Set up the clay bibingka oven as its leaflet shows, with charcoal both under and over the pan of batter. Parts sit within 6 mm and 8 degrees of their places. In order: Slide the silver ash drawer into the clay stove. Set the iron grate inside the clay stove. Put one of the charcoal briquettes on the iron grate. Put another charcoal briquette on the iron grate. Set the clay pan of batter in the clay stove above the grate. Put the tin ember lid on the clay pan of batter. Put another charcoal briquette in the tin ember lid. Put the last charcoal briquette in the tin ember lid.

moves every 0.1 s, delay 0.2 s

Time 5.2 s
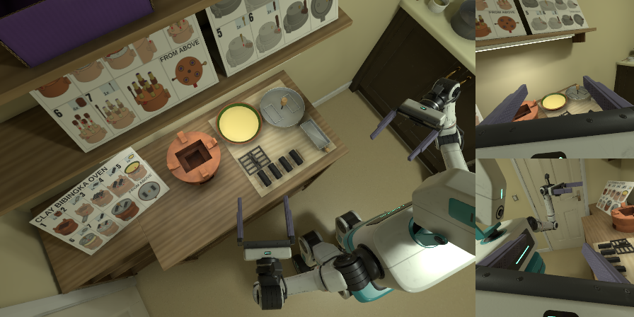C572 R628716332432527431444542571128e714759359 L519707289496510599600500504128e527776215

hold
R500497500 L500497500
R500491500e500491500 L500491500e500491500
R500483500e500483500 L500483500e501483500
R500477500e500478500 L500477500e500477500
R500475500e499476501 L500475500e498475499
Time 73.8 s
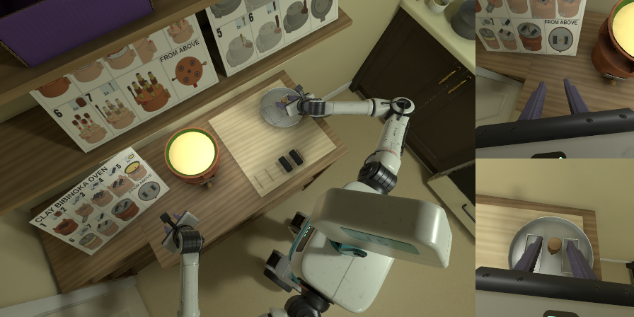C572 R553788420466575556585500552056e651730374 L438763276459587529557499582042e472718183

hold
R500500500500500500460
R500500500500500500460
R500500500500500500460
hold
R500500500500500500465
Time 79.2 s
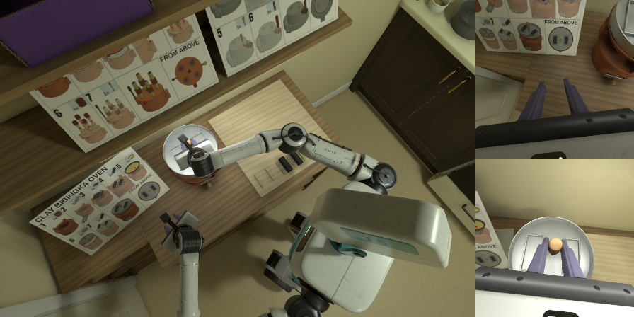C572 R451748349467576556586500550027e544706337 L438763276459587529557499582042e472718183

R500500500499500500540
R501500500500500500536
hold
hold
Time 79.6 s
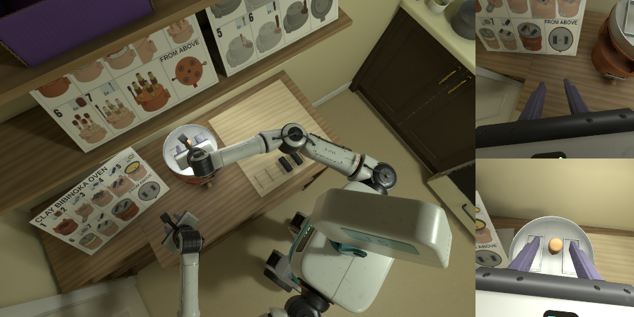C572 R452748349467576556586500550084e544706337 L438763276459587529557499582042e472718183

R500499500
R503493495
R506484489
R511473482500499500500
R516469478500498500500
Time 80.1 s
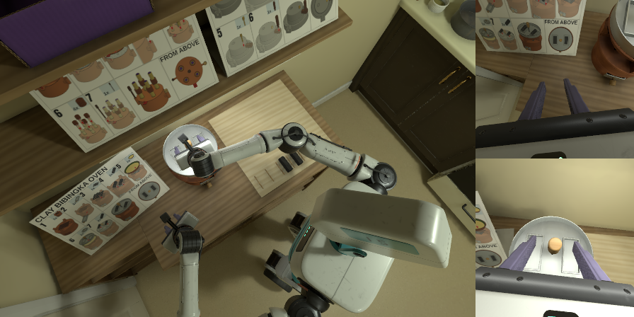C572 R452747348467576556586500550084e544705337 L438763276459587529557499582042e472718183

R523484488500494501500
R530502502501489501500
R534513510501486500500
R537518511501484500500
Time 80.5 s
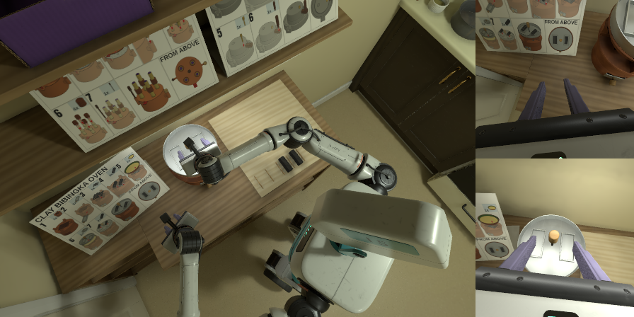C572 R459736341463575555584501555084e548700342 L438763276459586529557499582042e472718183

R538520510501483501500
R539522510501482501500
R539523511501482500500
R539523511501483500500
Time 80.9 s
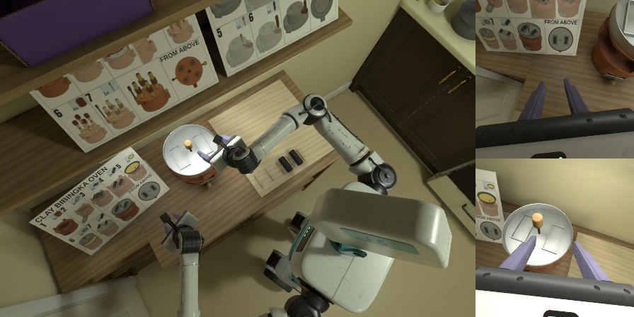C572 R477744346447572544565501576084e570707369 L438763276459587529557499582042e472718183

R539523510501483501500
R539523509500482501500
R540524508500482501500
R539523507501482501500
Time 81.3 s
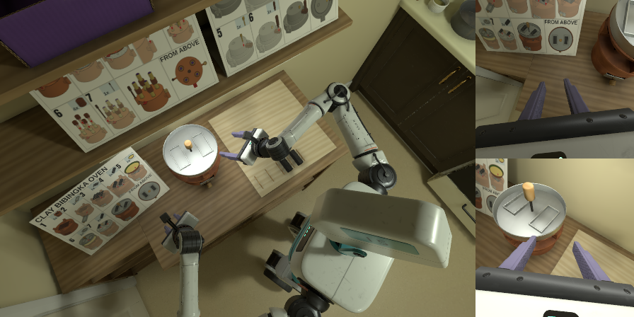C572 R495754351435570530542501591084e597715382 L438763276459587529557499582042e472718183

R539523506501482501500
R540523504500483501500
R540523501499483501500
R540523499500482502500
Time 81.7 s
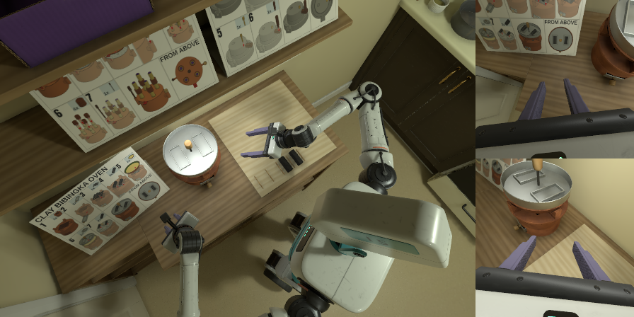C572 R512764354428569512516500599084e630721383 L438763276459587529557499582042e472718183

R540522498500482502500
R538520497500484502500
R536519497500485502500
R535519497500485501500
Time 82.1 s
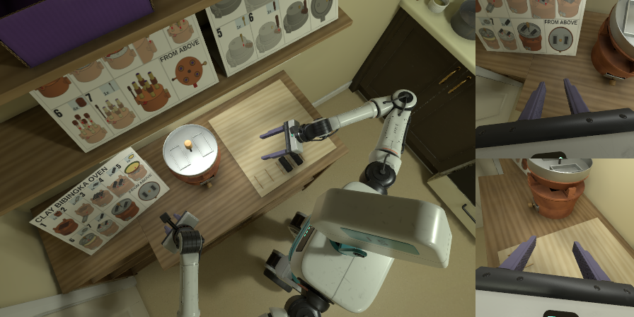C572 R530774354426566492489501599084e656719372 L439763276459587529557499582042e472718183

R534519496500485501500
R535519495499485501500e518499484
R537519495499484501500e517502484
R534517494500484502500
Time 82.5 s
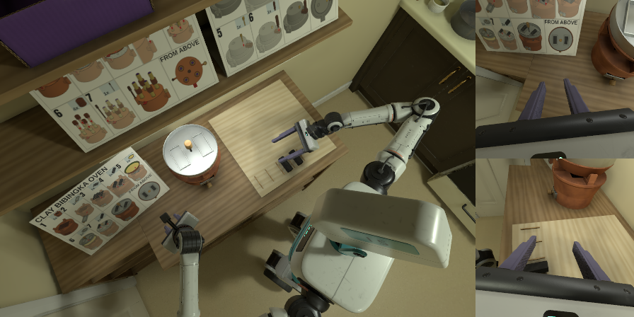C572 R546783352428565475468501595084e667716363 L438763276459587529557499582042e472718183

R529515494500486502500
R522512496499490501500
R514509498499493500500
R507505498500496500500
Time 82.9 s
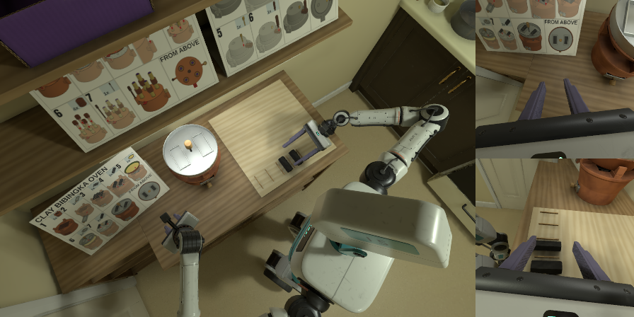C572 R561790350433562460449500586084e672717359 L438763276459587529557499582042e472718183

R502502499
hold
hold
R494506497500500500512
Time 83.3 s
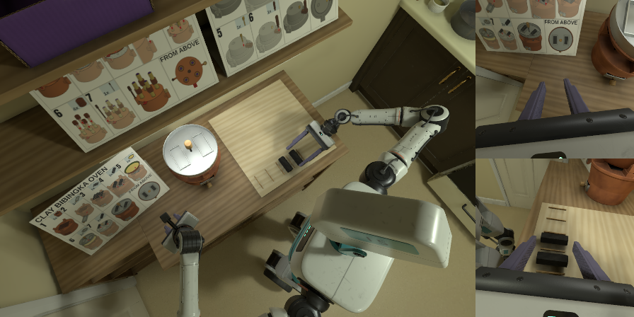C572 R563792350435562456445500583084e672717359 L438763276459587529557499582042e472718183

R489511493
R486514490
R485514489
R487512492
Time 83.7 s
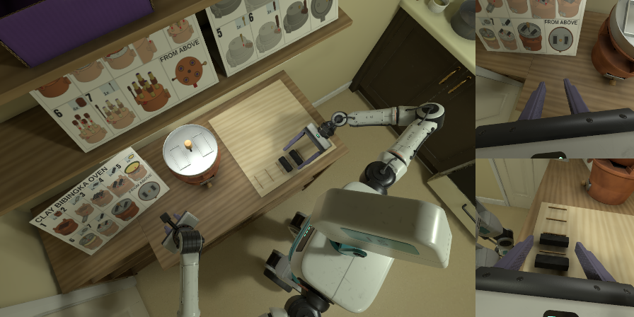C572 R559796347435562456445501583096e667718363 L438763276459587529557499582042e472718183

R491508495
hold
R500501499
hold
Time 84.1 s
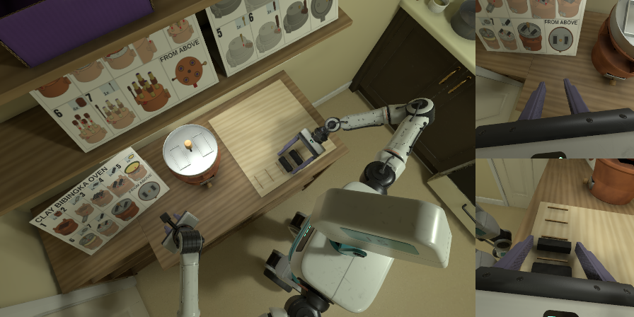C572 R555800345435562456445501583096e663719367 L438763276459587529557499582042e472718183

R500500500
R500500500500500500460
R500500500500500500460
R500500500500500500460
hold
R500500500500500500460
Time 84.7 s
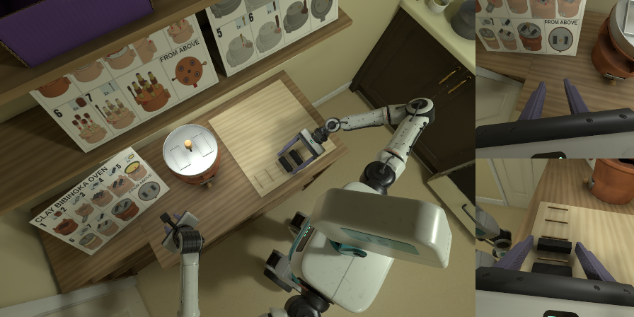C572 R555800345435562456445500583091e663719367 L438763276459587529557499582042e472718183

R500500500500500500490
R499498500500500500490
R498490500500500500490
R495481498
